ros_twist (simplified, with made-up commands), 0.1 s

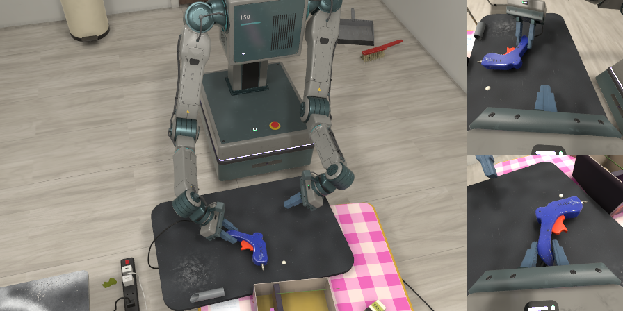R 721 -271 332, 26 65 -71, 93 -37 0, 29. L 683 -73 389, -16 -68 -71, -97 23 0, 0. Camera 1501 -468 1619, -65 16 -74, 24 97 0

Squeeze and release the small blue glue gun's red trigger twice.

right_twist: {linear: {x: 0.068, y: -0.185, z: -0.021}, angular: {x: -0.03, y: -0.01, z: -0.25}}
right_gripper: {position: 0.000}
left_twist: {linear: {x: 0.008, y: 0.018, z: 0.041}, angular: {x: 0.00, y: 0.00, z: 0.00}}
left_gripper: {position: 0.000}
